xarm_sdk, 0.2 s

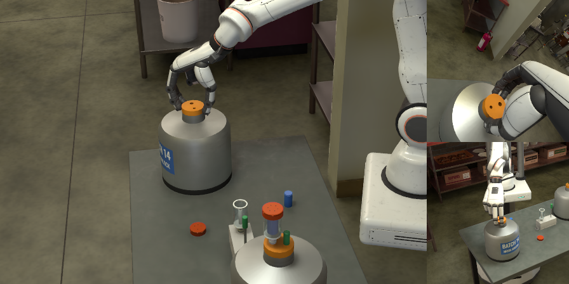R 651 -103 1008, 1 1 -100, 96 -26 1, 56, tips 23 26 176, 34 104 178, 9 104 177, -14 61 80, -31 59 73. Base. Camera 187 1495 1946, 21 -82 -54, -97 -22 -4
arm.set_servo_cartesian([650.9, -102.8, 1007.6, 179.6, -0.5, 74.7])
arm.set_gripper_position(352)
arm.move_thumb(22.6, 26.3, 176.3)
arm.move_index(34.4, 104.2, 177.9)
arm.move_middle(8.5, 103.9, 177.2)
arm.move_ring(-14.2, 61.4, 79.7)
arm.move_little(-30.9, 59.4, 72.5)
base.move(0.0, 0.0, 0.0)

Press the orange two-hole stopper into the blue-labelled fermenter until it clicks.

arm.set_servo_cartesian([650.0, -102.4, 1007.7, 179.5, -0.5, 74.7])
arm.set_gripper_position(397)
arm.move_thumb(21.6, 22.3, 176.3)
arm.move_index(34.4, 110.2, 177.9)
arm.move_middle(8.5, 108.9, 177.1)
arm.move_ring(-14.2, 60.4, 81.7)
arm.move_little(-30.9, 58.4, 74.5)
base.move(-0.1, 0.0, 0.0)
